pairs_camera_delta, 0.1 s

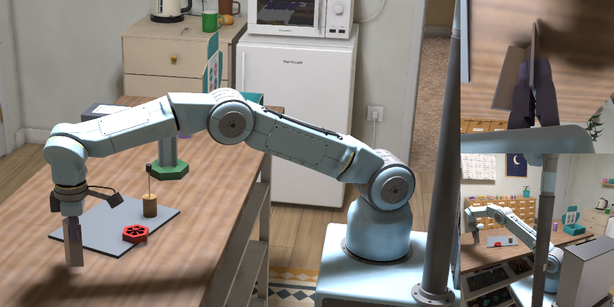R -324 168 1566, -1 93 38, 10 38 -92, 3. Base. Camera 1700, 1 -93 -38

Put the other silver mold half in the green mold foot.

position x=+4 y=-32 z=-1 rotation rx=+0.0 ry=-1.4 rz=-0.6 grip=-3
